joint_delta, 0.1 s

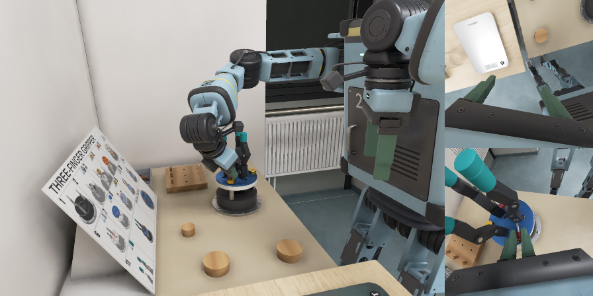R joints 98 13 -115 68 -69 104 31, 428 -168 131, -49 -37 -79, -41 90 -17, 10. L joints 98 50 -74 134 -78 102 -129, 291 194 284, 0 0 -100, -57 -82 0, 94. Torso joints 520. Base. Camera 663 553 473, -26 -91 -33, -96 29 -4

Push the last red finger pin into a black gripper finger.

R502508500516500497508490
